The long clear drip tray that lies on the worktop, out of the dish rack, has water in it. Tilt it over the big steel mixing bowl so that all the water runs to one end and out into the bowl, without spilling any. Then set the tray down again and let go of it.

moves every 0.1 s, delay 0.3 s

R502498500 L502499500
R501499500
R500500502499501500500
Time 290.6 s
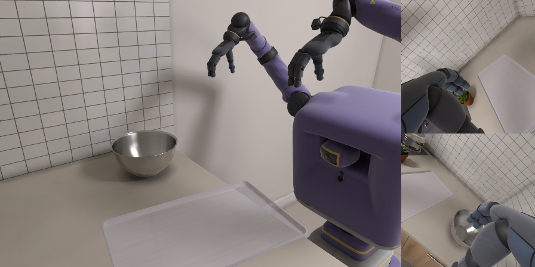C522 R519552534500600500418500442083t517489604i526592607m507592607e576546599 L566539435501600500581499558083t517511604i526408607m507408607e641526406

R498501505497503499500
R495502508495505497500
R492505511493507496500
R489508513491509495500
R487511515490510494500e489523508
R484513515489511492500e486526507
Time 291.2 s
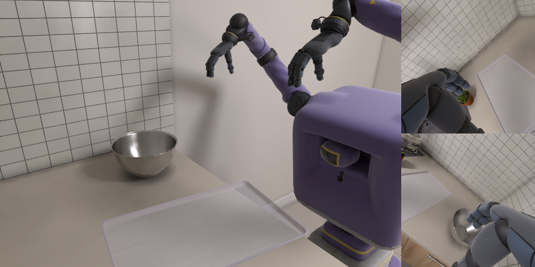C522 R517553537504600494415500447083t517489604i526592607m507592607e575550601 L566539435501600500581499558083t517511604i526408607m507408607e641526406

R482517513488512491500e486528506
R481521510487513490500e484530504
R479525507487513488500e481533501
R477528502487513486500e478534497
R477530494488512485500e476533493
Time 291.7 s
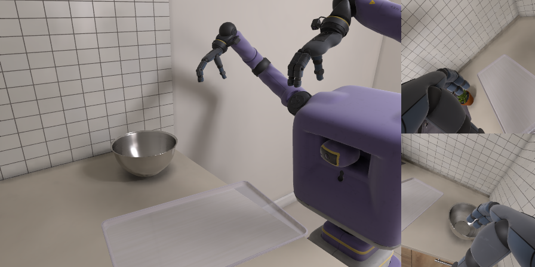C522 R509560543513596474407503463083t517489604i526592607m507592607e570562604 L566539435501600500581499558083t517511604i526408607m507408607e641526406

R478531486488511485500e473534489
R479532479490510484500e471534483
R480530471492509484500e468531478
R481529462494509485500e468526473
R484525454496507486500e468524467
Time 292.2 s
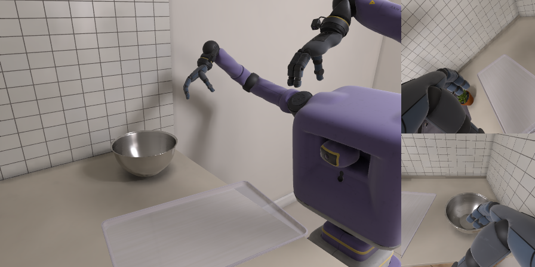C522 R495578539530579446404525484083t517489604i526592607m507592607e555583600 L566539435501600500581499558083t517511604i526408607m507408607e641526406

R488520449498506487500e468517463
R492516445500506488500e471511461
R495511443502506489500e473506458
R499507442503505491500e475501456
R502503443504505494500e479496457
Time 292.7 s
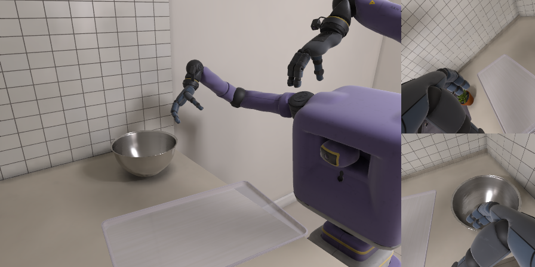C522 R486591518541565436412548493083t517489604i526592607m507592607e541593587 L566539435501600500581499558083t517511604i526408607m507408607e641526405

R505500444506505496500e482492456
R507496447506505498500e486489458
R509494452506505500500e489487460
R510493457507505502500e492486463
R510492462506504503500e494485465
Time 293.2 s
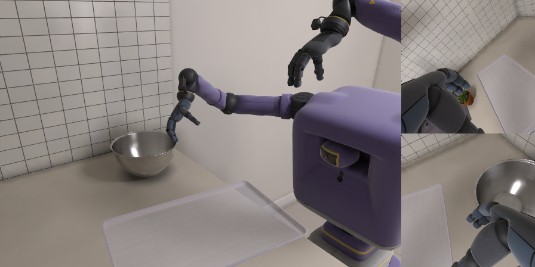C522 R485595487544563436421561505083t517489604i526592607m507592607e529592564 L566539435501600500581499558083t517511604i526408607m507408607e641526406

R510491467505504503500e497486470
R510491473504504503500e498486473
R509492477504504503500e500488478
R507493482503503503500e500490481
R505494488502502503500e501494488
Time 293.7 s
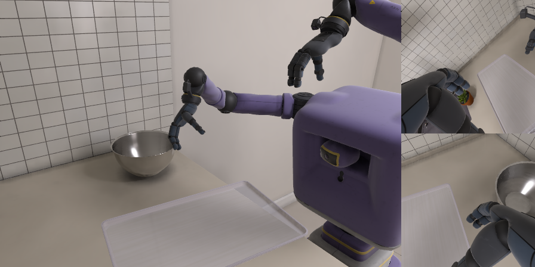C522 R490591463536572441420556520083t517489604i526592607m507592607e525583543 L566539435501600500581499558083t517511604i526408607m507408607e641526406

R504495493501502502500e500496490
R503497497e500498494
R502499499
hold
hold
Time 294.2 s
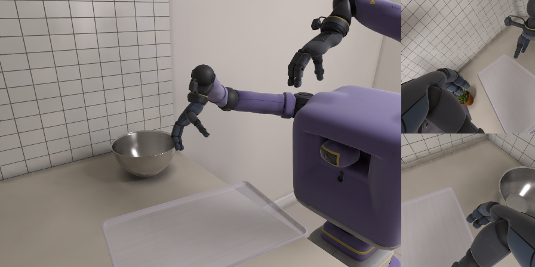C522 R492589456529576442419552527083t517489604i526592607m507592607e526580537 L566539435501600500581499558083t517511604i526408607m507408607e641526406

hold
hold
R502498500
R503497501
hold
R502497500
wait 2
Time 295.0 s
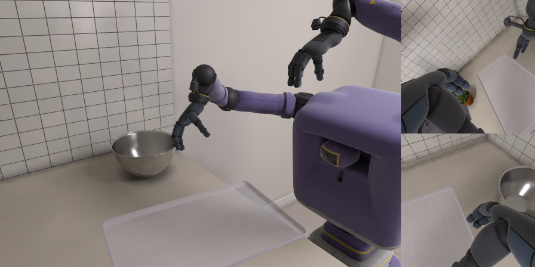C522 R493588456529576442419552527083t517489604i526592607m507592607e526580537 L566539435501600500581499558083t517511604i526408607m507408607e641526406

Rt500505501i500494500m500494500 L501499499500501500500t500495501i500506500m500506500
R502499500501501501500t500511501i500488500m500488500 L500499498500502500500t500489501i500512500m500512500
R501499501502502502500t500511501i500488500m500488500 L498500495499505500500t500489501i500512500m500512500
R501500501502503502500t500513500i500488500m500488500 L495502493499509500500t500487500i500512500m500512500
R500501501503505503500t500512500i500488500m500488500 L491505490499513500500t500488500i500512500m500512500
